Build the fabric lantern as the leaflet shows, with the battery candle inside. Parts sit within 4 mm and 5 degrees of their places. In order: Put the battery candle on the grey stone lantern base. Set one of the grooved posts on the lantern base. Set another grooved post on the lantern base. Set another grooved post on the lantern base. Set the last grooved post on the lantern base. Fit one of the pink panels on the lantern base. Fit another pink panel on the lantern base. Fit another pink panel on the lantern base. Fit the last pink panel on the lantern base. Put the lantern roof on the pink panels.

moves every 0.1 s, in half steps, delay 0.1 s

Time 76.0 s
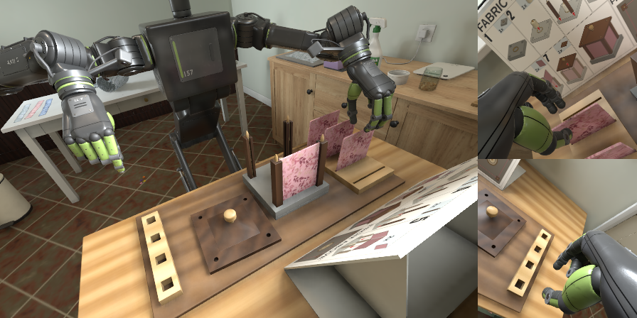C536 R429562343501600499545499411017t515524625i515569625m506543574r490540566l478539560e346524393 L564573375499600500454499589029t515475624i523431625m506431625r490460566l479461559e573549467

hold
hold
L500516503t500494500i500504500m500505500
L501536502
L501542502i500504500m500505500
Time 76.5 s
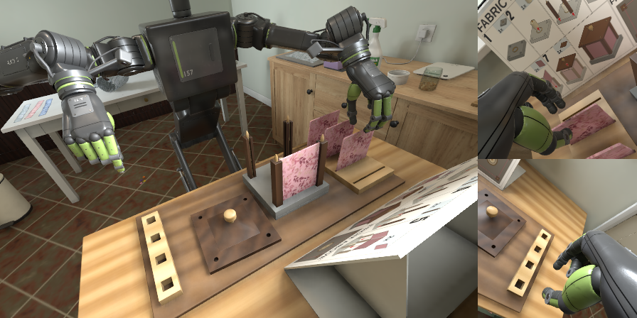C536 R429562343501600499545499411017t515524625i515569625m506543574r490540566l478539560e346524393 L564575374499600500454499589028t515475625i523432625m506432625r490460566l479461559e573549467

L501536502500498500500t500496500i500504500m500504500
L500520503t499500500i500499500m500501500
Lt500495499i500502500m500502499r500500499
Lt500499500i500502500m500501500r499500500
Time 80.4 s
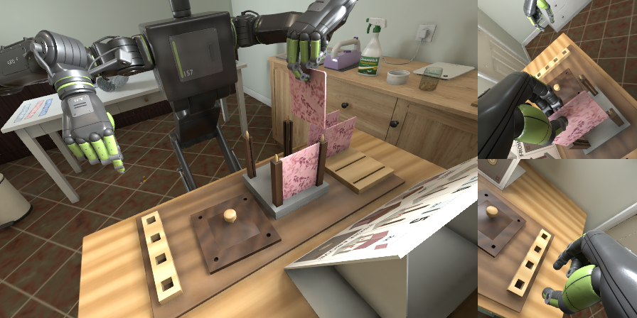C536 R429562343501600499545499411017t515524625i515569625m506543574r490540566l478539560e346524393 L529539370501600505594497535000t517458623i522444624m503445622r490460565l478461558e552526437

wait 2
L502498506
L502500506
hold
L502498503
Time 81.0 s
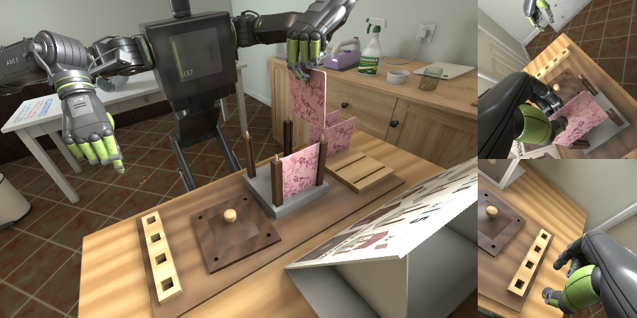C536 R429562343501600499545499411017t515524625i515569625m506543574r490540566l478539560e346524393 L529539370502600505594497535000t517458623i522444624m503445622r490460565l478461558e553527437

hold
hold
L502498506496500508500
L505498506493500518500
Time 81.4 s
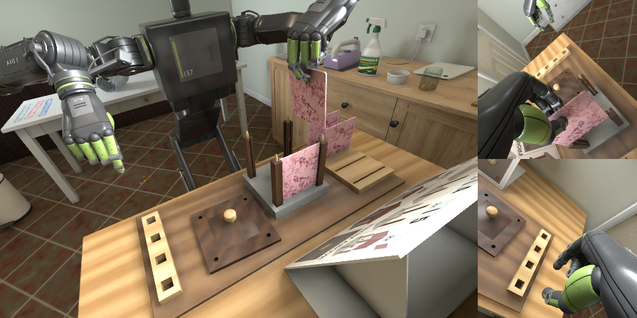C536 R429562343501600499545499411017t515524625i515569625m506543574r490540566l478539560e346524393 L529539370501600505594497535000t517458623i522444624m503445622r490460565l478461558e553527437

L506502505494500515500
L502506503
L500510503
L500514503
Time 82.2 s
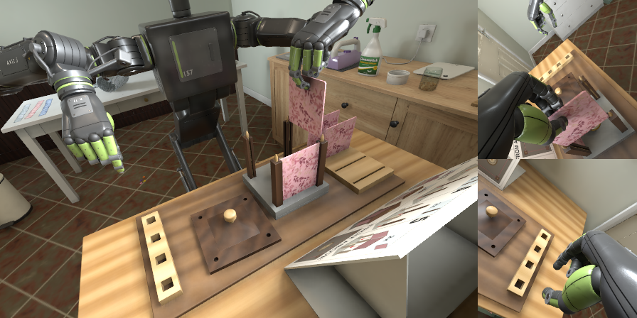C536 R429562343501600499545499411017t515524625i515569625m506543574r490540566l478539560e346524393 L529544370493600501594506535000t517458623i522444624m503445622r490460565l478461558e556533439

L501512504
L500502503
hold
hold
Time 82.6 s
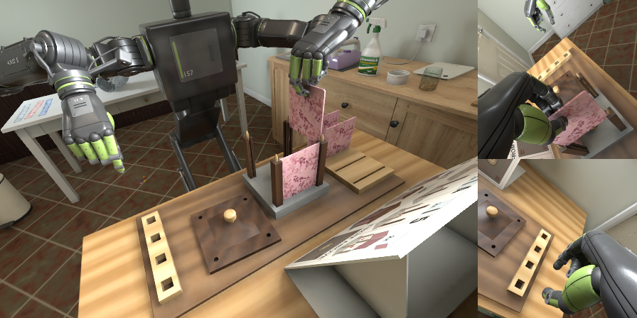C536 R429562343501600499545499411017t515524625i515569625m506543574r490540566l478539560e346524393 L529547370493600501594506535000t517458623i522444624m503445622r490460565l478461558e557535440

L500520503
L501546504
L502568503
L502576503501500502500
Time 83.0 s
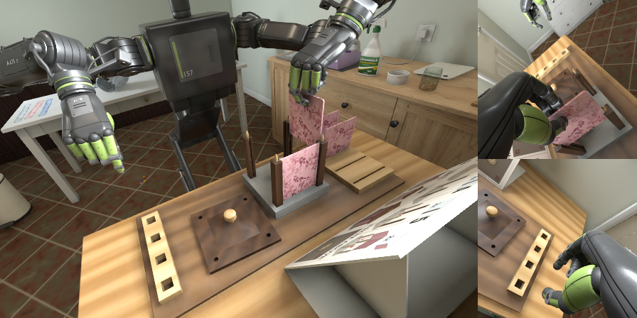C536 R429562343501600499545499411017t515524625i515569625m506543574r490540566l478539560e346524393 L529554371493600501594506535000t517458623i522444624m503445622r490460565l478461558e557538441

L502580503
L501576502500500500500
L500562503
L500544503
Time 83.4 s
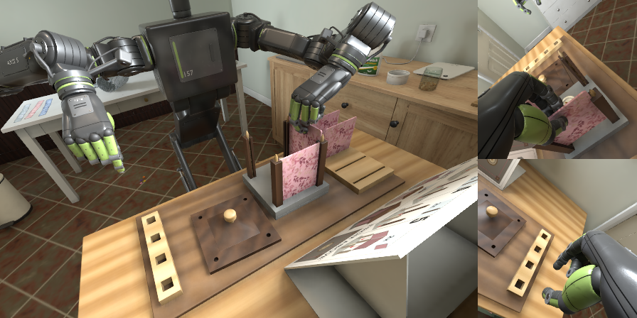C536 R429562343501600499545499411017t515524625i515569625m506543574r490540566l478539560e346524393 L529571370493600502594506535000t517458623i522444624m503445622r490460565l478461558e558548444

L501522504
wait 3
L501500502t501494498i500503499m500502499
Lt500501500i500501500m500501500
Lt500502500i500498500m500498500
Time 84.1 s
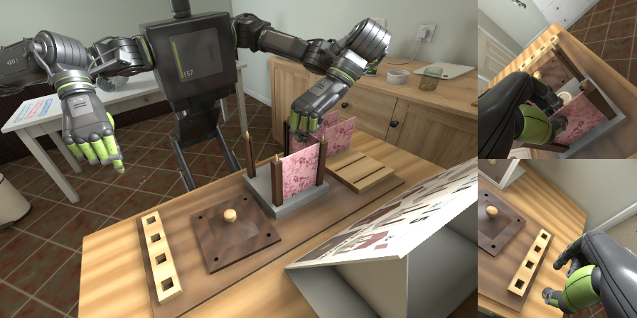C536 R429562343501600499545499411017t515524625i515569625m506543574r490540566l478539560e346524393 L529575370493600502594506535000t517458623i522443624m503445622r490460565l478461558e558552445

hold
hold
L500500503
Lm500501500
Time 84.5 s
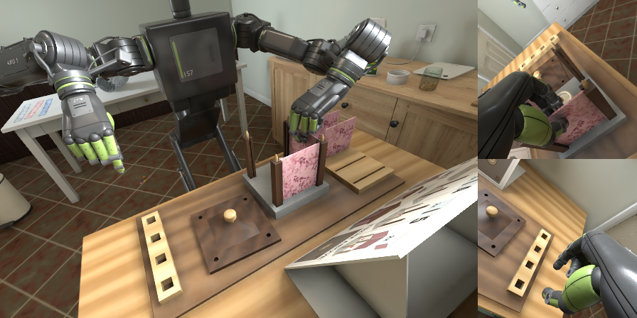C536 R429562343501600499545499411017t515524625i515569625m506543574r490540566l478539560e346524393 L529576370493600502594506535002t517460623i522441624m503443622r490460565l478461558e558552445

Lm500502500
hold
Li500501500
L500498503i500503500m500501500
Lm500501500
Lm500502500
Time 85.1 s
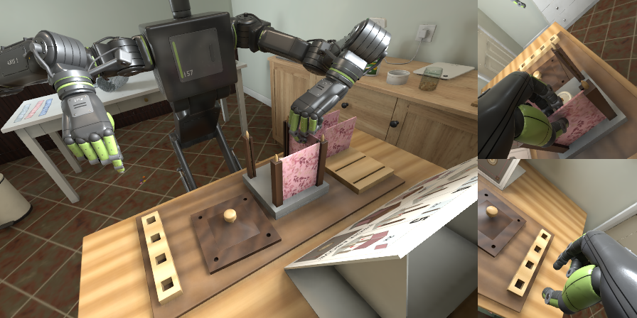C536 R429562343501600499545499411017t515524625i515569625m506543574r490540566l478539560e346524393 L529576370493600502594506535001t517460623i522443624m503445622r490460565l478461558e558552445

Lm500501500
L501488504t499512500i500490500m500490501
L501470504t499517501i501487501m501485502r500500501l500500501
L502452503500496500500t499516501i501488501m502486502
L501444502500488500500t499507501i501495501m503493502e507470500
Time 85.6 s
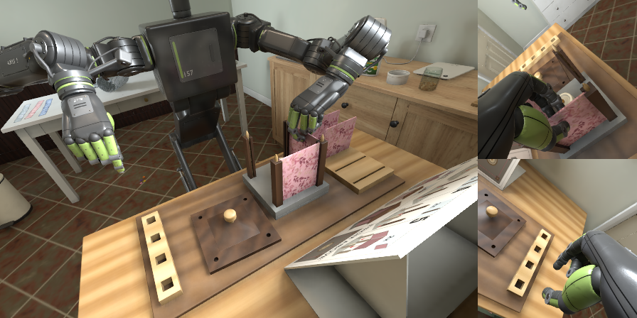C536 R429562343501600499545499411017t515524625i515569625m506543574r490540566l478539560e346524393 L529573371493600502594506535017t516469623i522436624m503438623r490460565l478461559e558551445

L508444507499476498500r500500501
L518450514499460498500l501500500
L529462521499442498500
L541476527500430497500
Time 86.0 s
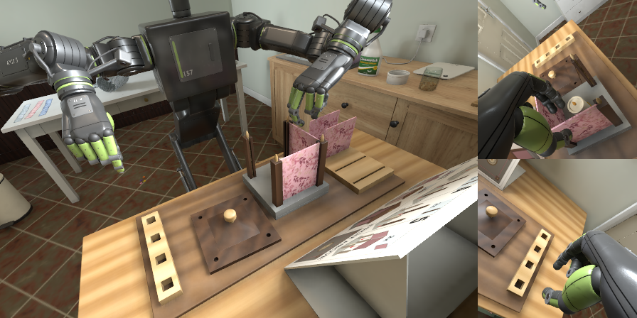C536 R429562343501600499545499411017t515524625i515569625m506543574r490540566l478539560e346524393 L531562371494600501586505551030t515476624i523431625m506430625r490460566l478461559e562546448

L546492530500424497500
L545502529502420499500
L542508528502418499500
L542514528503418498500
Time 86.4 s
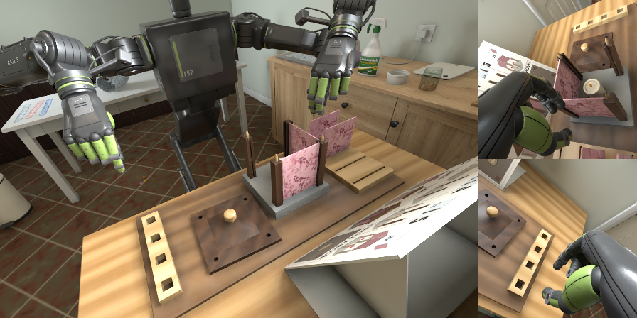C536 R429562343501600499545499411017t515524625i515569625m506543574r490540566l478539560e346524393 L540560377496600499546503589030t515476624i523431625m506430625r490460566l479461559e571547462

L542516528503418498500
L545520529502420499500
L546526527502426499500e509496521
L545532529503436500500
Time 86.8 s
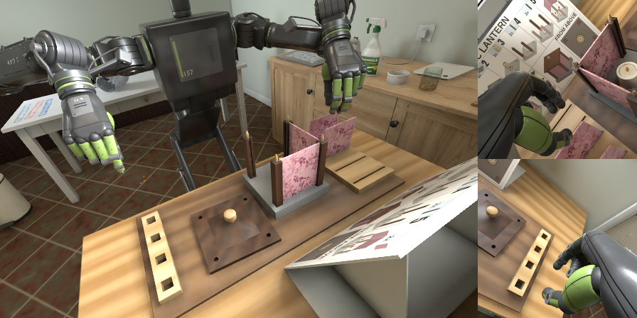C536 R429562343501600499545499411017t515524625i515569625m506543574r490540566l478539560e346524393 L550564383499600499487501599030t515476624i523431625m506430625r490460566l479461559e575548471

L535534523503454500500
L522538516502478499500
L510528507
L504514505
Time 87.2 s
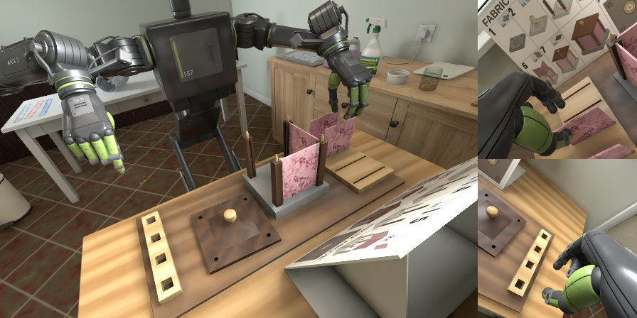C536 R429562343501600499545499411017t515524625i515569625m506543574r490540566l478539560e346524393 L557573387500600501454499589030t515476624i523431625m506430625r490460566l479461559e576550475

hold
hold
hold
L498516501t500495500i501504500m500505500
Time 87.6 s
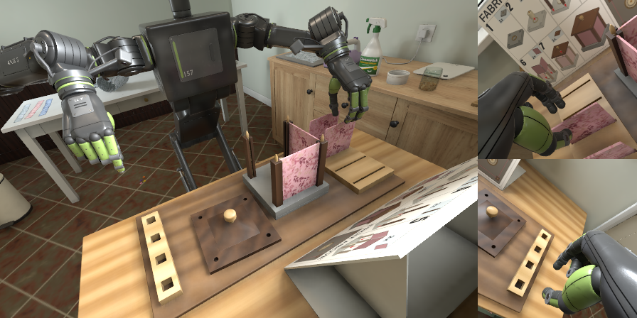C536 R429562343501600499545499411017t515524625i515569625m506543574r490540566l478539560e346524393 L558574388500600501454499589030t515476624i523431625m506430625r490460566l479461559e576550476

L497534500
L498540501i500504500m500505500
L500534503t500496500i500505500m500505500
L500520503t500496500
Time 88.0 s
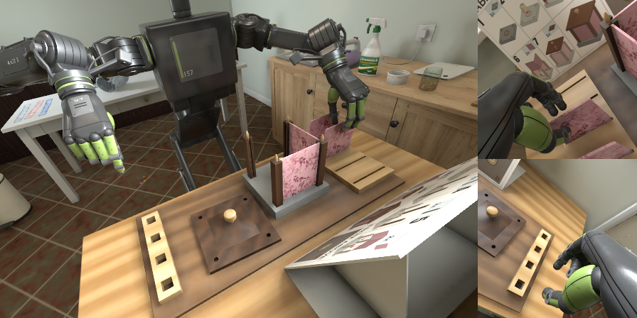C536 R429562343501600499545499411017t515524625i515569625m506543574r490540566l478539560e346524393 L557580387500600501454499589021t515471624i524435625m506436625r490460566l479461559e575553477

Lt500497499i500501499m500502499r500500499
Lt500498500i500501500m500501500r499500500
Lt500496499i499502500m500502499r500500499
Lt499496501i498503500m499503500r500500499l500500499
Lt500491498i498506498m499506497
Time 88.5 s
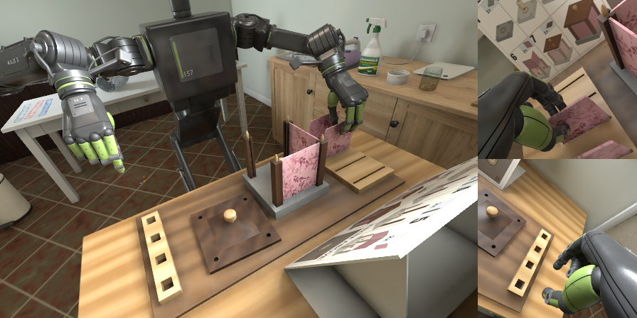C536 R429562343501600499545499411017t515524625i515569625m506543574r490540566l478539560e346524393 L557582387500600501454499589013t515467624i524438625m506439625r490460566l479461559e575554477

Lt501491498i498506498m499506497
Lt502489497i499506498m499506497
Lt502491498i499506498m499506497
Lt501491498i500506498
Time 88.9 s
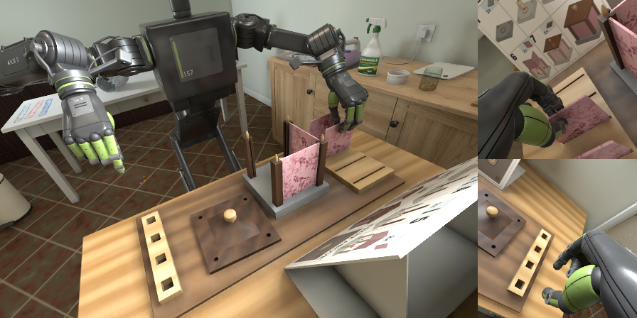C536 R429562343501600499545499411017t515524625i515569625m506543574r490540566l478539560e346524393 L557582387500600501454499589000t515460623i521444623m505444623r490460565l479461558e575554477

Lt501490497m500506497
Lm500506497
hold
Lt502490496
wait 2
L501480502
L500458503
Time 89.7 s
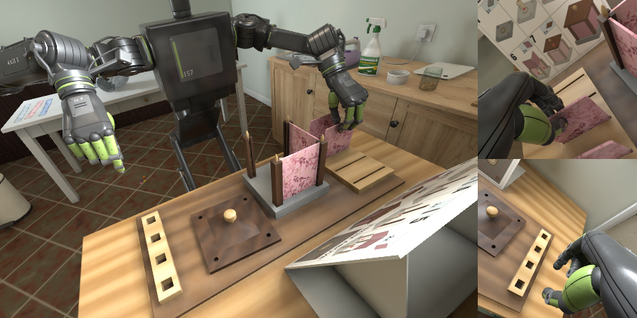C536 R429562343501600499545499411017t515524625i515569625m506543574r490540566l478539560e346524393 L557582387500600501454499589000t516459623i522445623m504445622r490460565l479461558e575554477

L498438501
L497424502
L490406500501502502500
L480392497500506503500
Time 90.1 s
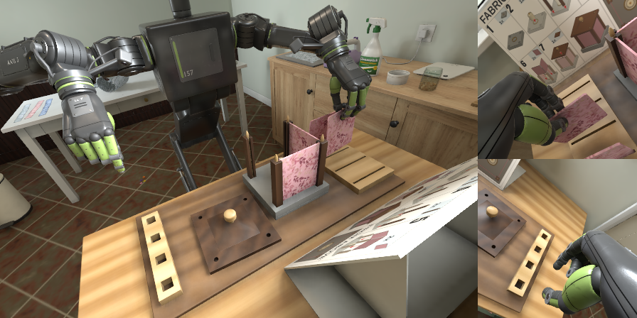C536 R429562343501600499545499411017t515524625i515569625m506543574r490540566l478539560e346524393 L557570387500600500454500589000t516459623i522445624m504446622r490460565l479461558e576549474

L469392496498506501500e491444456
L458404494498506501500
L445420491
L433432488498506501500
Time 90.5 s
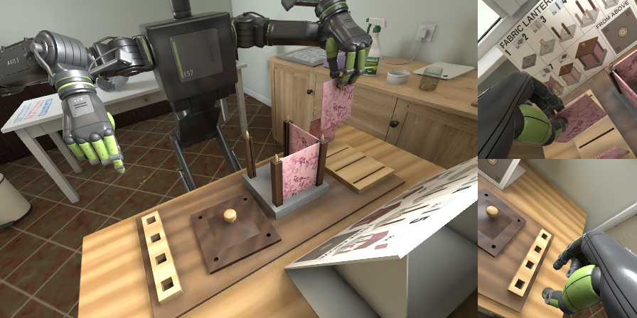C536 R429562343501600499545499411017t515524625i515569625m506543574r490540566l478539560e346524393 L551549386498600500458499591000t516459623i522445624m504446622r490460565l479461558e574539466

Re502498499 L421448485498506501500e475448454
L409460484500506503500e474436460
L397470484500506503500e465438454
L390478481498506501500e457440450
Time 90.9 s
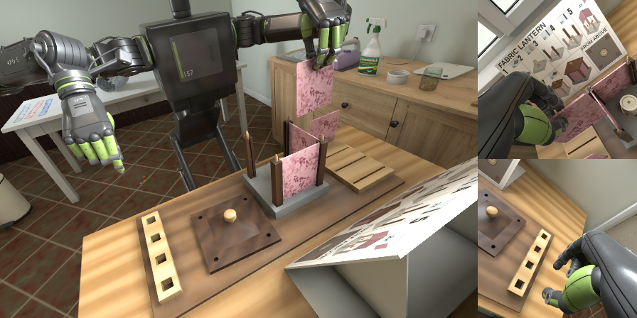C536 R429562343501600499545499411017t515524625i515569625m506543574r490540566l478539560e346524393 L534537382497600500462499592000t516459623i522445624m504446622r490460565l479461558e569528455

L398490482e455456451
L415500485498502501500e459478456
L445516491
L473520498
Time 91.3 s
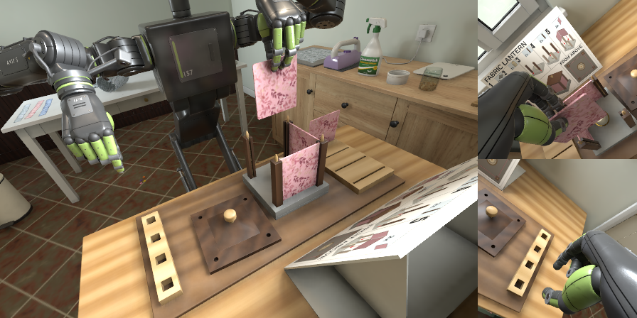C536 R428562343501600499545499411017t515524625i515569625m506543574r490540566l478539560e346524393 L510535377497600499465500594000t516459623i522445624m504446622r490460565l479461558e558519444

L492516503
L500508503
hold
L500498503500502500500
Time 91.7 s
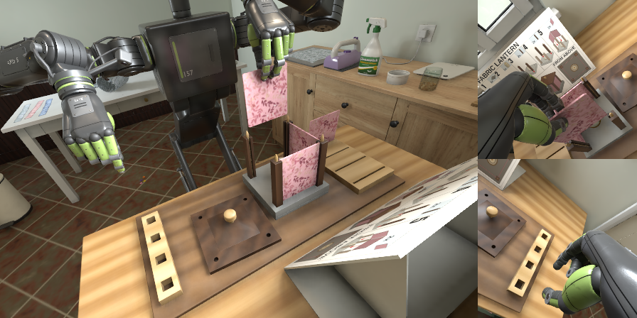C536 R429562343501600499545499411017t515524625i515569625m506543574r490540566l478539560e347524392 L508539377497600499464500593000t516459623i522445624m504446622r490460565l479461558e558520443

hold
hold
L502500503501498502500
L502502503502496503500
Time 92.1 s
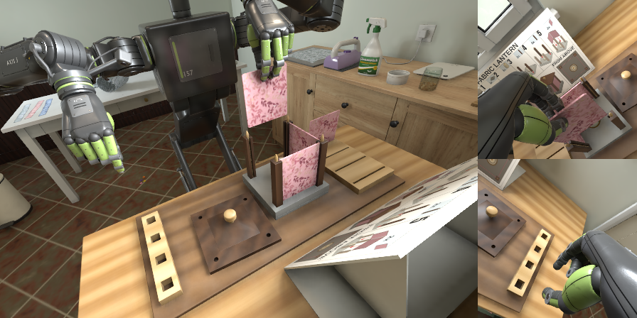C536 R429562343501600499545499411017t515524625i515569625m506543574r490540566l478539560e346524393 L508539377497600499465500594000t516459623i522445624m504446622r490460565l479461558e558520443

L501508502502496503500
L501514502
L501520502
L501522504
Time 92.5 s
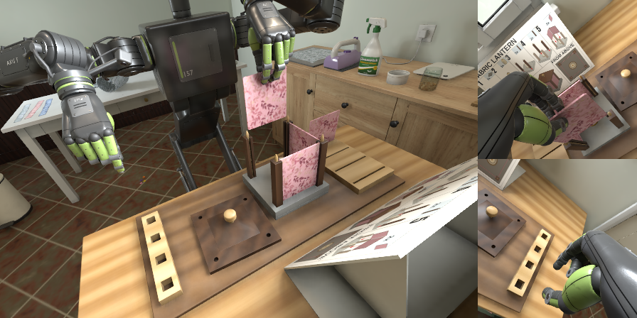C536 R429562343501600499545499411017t515524625i515569625m506543574r490540566l478539560e346524393 L508541377495600501463497593000t516459623i522445624m504446622r490460565l479461558e558521443

L501524504
L501524504
L501514502
hold
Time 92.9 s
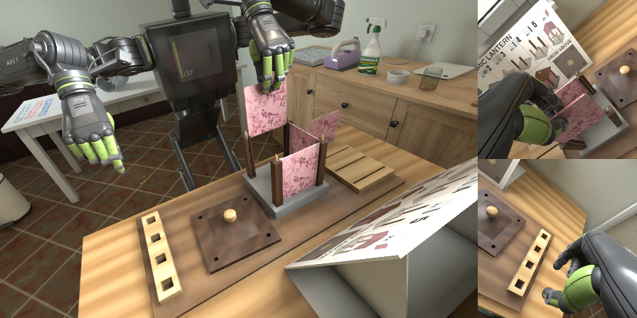C536 R429562343501600499545499411017t515524625i515569625m506543574r490540566l478539560e346524393 L508546377495600501463497593000t516459623i522445624m504446622r490460565l479461558e559525443

hold
L501498504
L501502504
L501522504
L502544503
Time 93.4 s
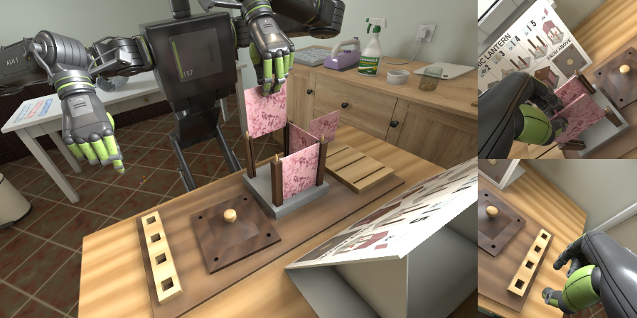C536 R429562343501600499545499411017t515524625i515569625m506543574r490540566l478539560e346524393 L508547377495600501463498593000t516459623i522445624m504446622r490460565l479461558e559525443

L501564502
L501574502
L500580503
L501576504e509538511
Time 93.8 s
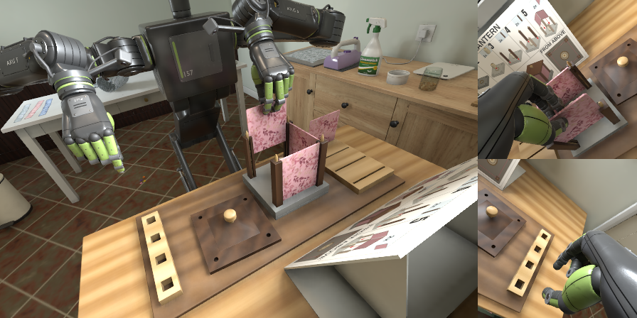C536 R429562343501600499545499411017t515524625i515569625m506543574r490540566l478539560e346524393 L508562377495600501463497593000t516459623i522445624m504446622r490460565l479461558e561536445

L501564504
L501544502
L500522503
hold
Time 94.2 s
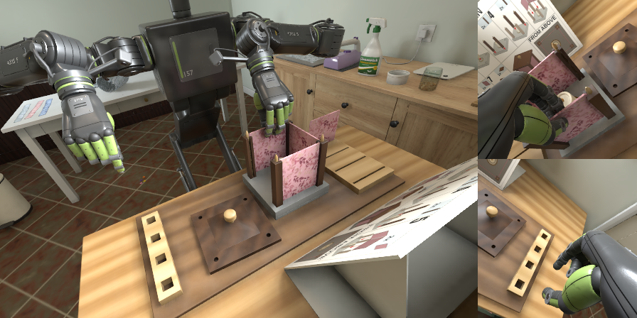C536 R429562343501600499545499411017t515524625i515569625m506543574r490540566l478539560e346524393 L508574377495600501463497593000t516459623i522445624m504446622r490460565l479461558e561540446

hold
L502498503
Lt501492497i500504498m500503498
L501500502t500497499i500501499m500501499
Lt500501500i500499500m500499500
Lt500503500i500498500m500497500
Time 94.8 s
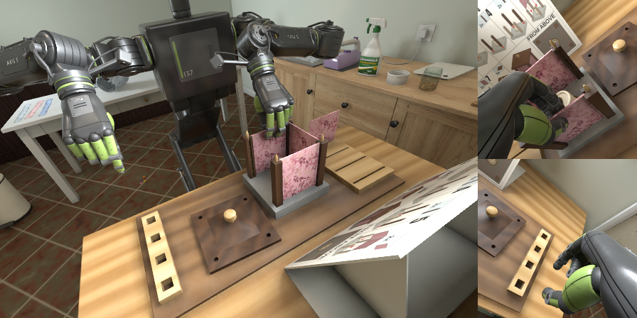C536 R429562343501600499545499411017t515524625i515569625m506543574r490540566l478539560e346524393 L508575377495600501463498593000t516460623i522444623m503446622r490460565l479461558e562541446

Lt500502500i500498500
hold
Lt500503500i500499501m500501501
L501496504t500510501i501493502m501493503r500500501l500500501
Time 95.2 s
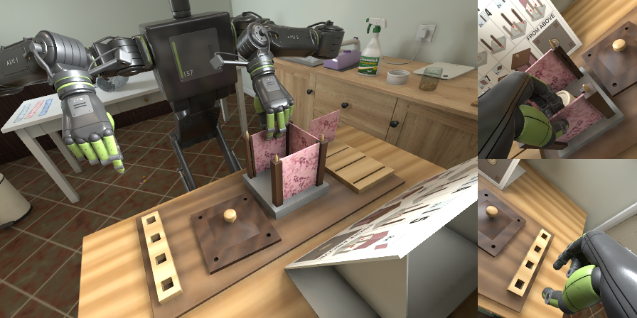C536 R429562343501600499545499411017t515524625i515569625m506543574r490540566l478539560e346524393 L508576377495600501463497593004t516462623i522442623m503443622r490460565l479461558e562541446

L501480504t499513501i501490502m502489503
L501460502i501491501m502489502
L501448502m502493501
L505446506i500498500
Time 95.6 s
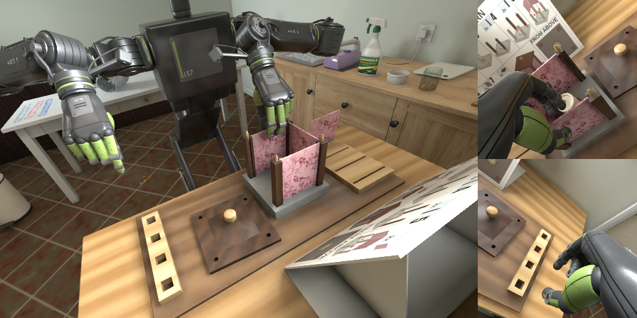C536 R429562343501600499545499411017t515524625i515569625m506543574r490540566l478539560e346524393 L508569377495600501463497593027t515474624i523432625m506432625r490460566l478461559e561537445

L520448513t500501500i500499500
L536454520499498498500
L554468531499496498500
L570484539499496498500e541492557
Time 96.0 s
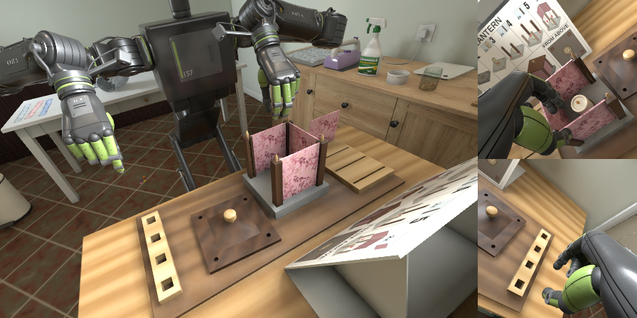C536 R429562343501600499545499411017t515524625i515569625m506543574r490540566l478539560e346524393 L515560381496600500462498592029t515475624i523431625m506431625r490460566l478461559e565533450

L585502548500494497500e546498573
L597514554500492497500
L601524556500492497500
L600530554502494496500
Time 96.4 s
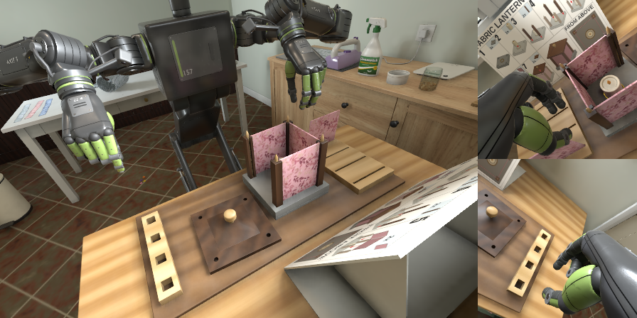C536 R429562343501600499545499411017t515524625i515569625m506543574r490540566l478539560e346523393 L533562390497600500457499590029t515475624i523431625m506431625r490460566l478461559e573534463

L588534549500494497500
L569538540500496497500
L542538526
L520534513
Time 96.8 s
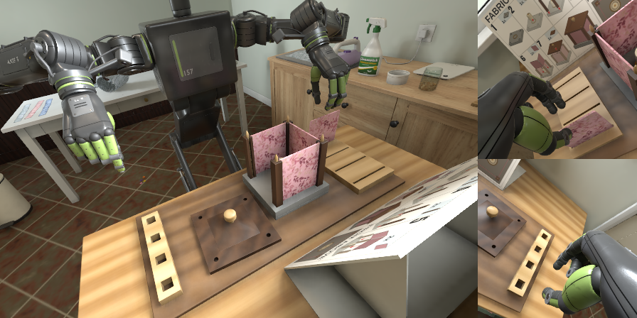C536 R429562343501600499545499411017t515524625i515569625m506543574r490540566l478539560e346524393 L550570399500600500454500589029t515475624i523431625m506431625r490460566l478461559e579538483

L506522505
hold
hold
hold
hold
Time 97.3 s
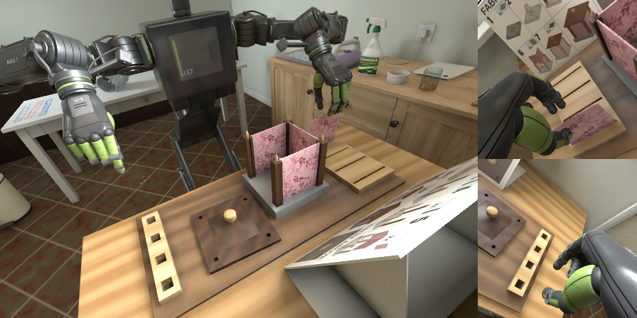C536 R429562343501600499545499411017t515524625i515569625m506543574r490540566l478539560e346524393 L551574400500600500454500589029t515475624i523431625m506431625r490460566l478461559e580540486

hold
L500498500
hold
L498498501
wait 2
L500516503t500495500i500505500m500505500
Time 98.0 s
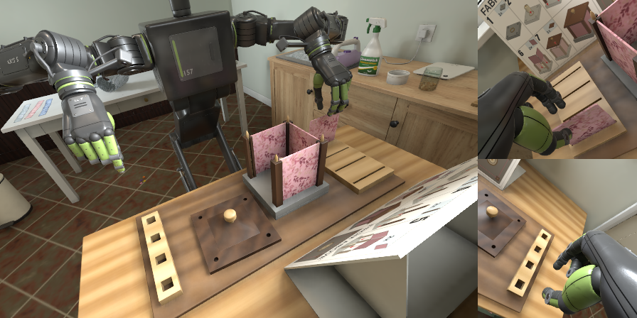C536 R429562343501600499545499411017t515524625i515569625m506543574r490540566l478539560e346524393 L551574400500600500454499589029t515475624i523431625m506431625r490460566l478461559e580540486

L500534503
L501542502t500495500i500505500
L501536502t500498500i500502500
L500520503t500496499i500502499m500502499
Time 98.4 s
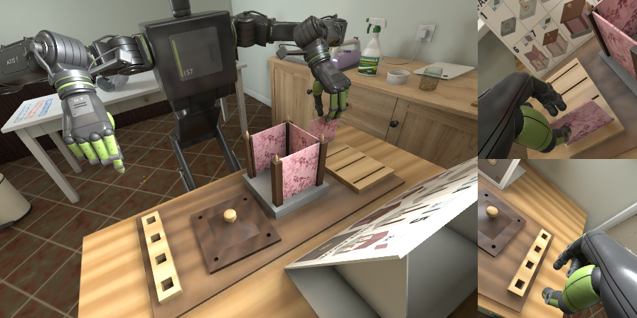C536 R429562343501600499545499411017t515524625i515569625m506543574r490540566l478539560e346524393 L551580400500600500454499589020t515471624i523436625m506436625r490460566l478461559e579543487

Lt500498500i500502500m500503500
Lt500496499i500503499m500502499
Lt501492498i500504499m500503499r500500497l501500498
Lt500495500i498503500m499503500r500500501l501500500
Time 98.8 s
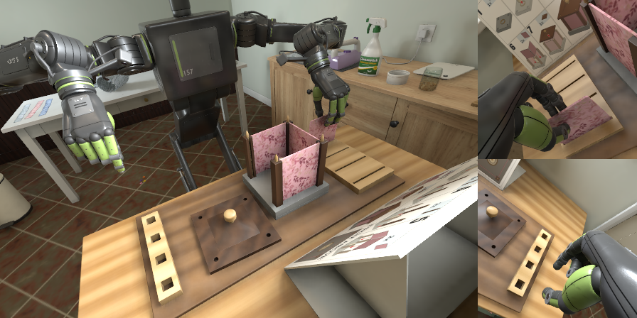C536 R429562343501600499545499411017t515524625i515569625m506543574r490540566l478539560e346524393 L551582400500600500454500589014t515468624i523438625m506438625r490460566l478461559e579544487

Lt501492499i498506498m499506497r500500501
Lt501493499i498506498m499506497l500500501
Lt501491498i499506498m499506497
Lt501490497i499506498m499506497
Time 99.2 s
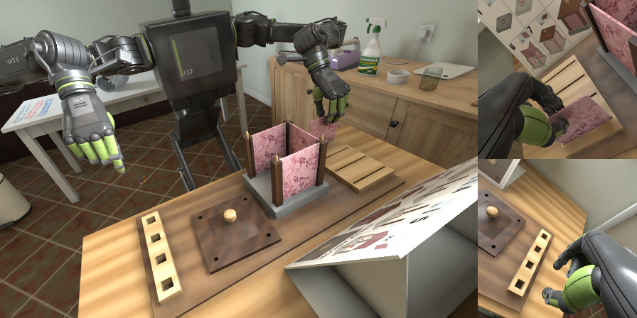C536 R429562343501600499545499411017t515524625i515569625m506543574r490540566l478539560e346524393 L551582400500600500454499589001t516460623i521444623m505444622r490460566l479461559e579544487

Lt501489497
Li500506497
hold
L501500502m500506497
hold
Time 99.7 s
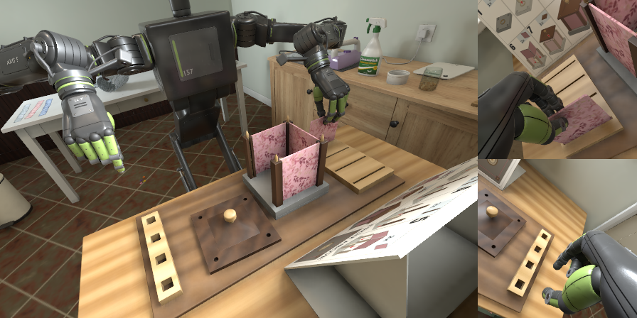C536 R429562343501600499545499411017t515524625i515569625m506543574r490540566l478539560e346524393 L551582400500600500454500589000t516459624i522445623m504445622r490460566l479461559e579544487

hold
L500480503
L500458503e502476493
L498438501500506500500
L497426500500516500500
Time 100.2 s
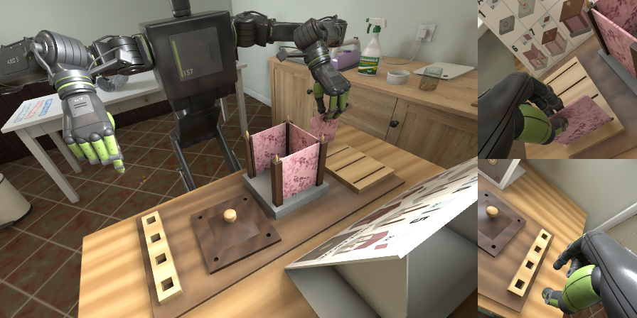C536 R429562343501600499545499411017t515524625i515569625m506543574r490540566l478539560e346524393 L551577400500600501455499589000t516459624i522445623m503446621r490460566l479461559e580540487

R500496503 L490410493500530503500
L482398486500544503500
L472392476498556501500
L462396466498564501500
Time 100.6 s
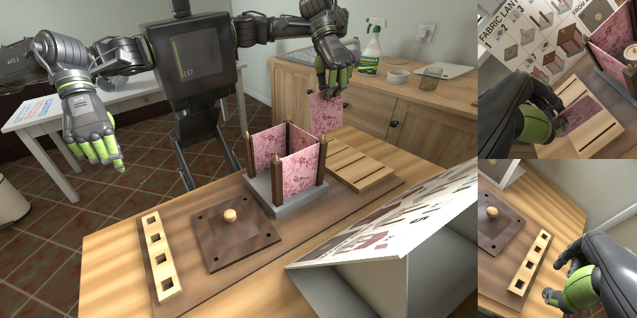C536 R429562343501600499545499411017t515524625i515569625m506543574r490540566l478539560e346524393 L548557397499600501480499598000t516459624i522445623m503447621r490460566l479461559e579533483

L449410456500570503500
L439424446501572502500
L428438439500576500500
L420448433498578501500
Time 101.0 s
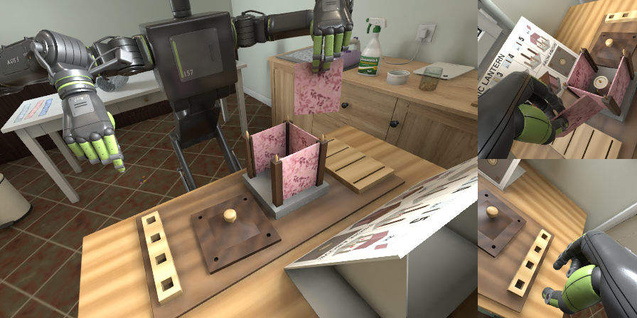C536 R429562343501600499545499411017t515524625i515569625m506543574r490540566l478539560e347524392 L539540388497600502525499597000t516459624i522445623m503447621r490460566l479461559e576528470

L414460427500578503500
L411470424498576501500e411468387
L413482426500566500500e398464397
L418488429500556500500e387462408
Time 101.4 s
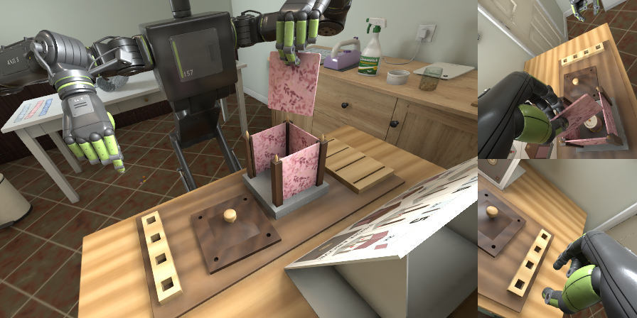C536 R429562343501600499545499411017t515524625i515569625m506543574r490540566l478539560e346524393 L520532372497600503574500567000t516459624i522445623m503447621r490460566l479461559e560523445

L429506441498544501500
L443524453497530500500
L468534472499516498500
L486536488
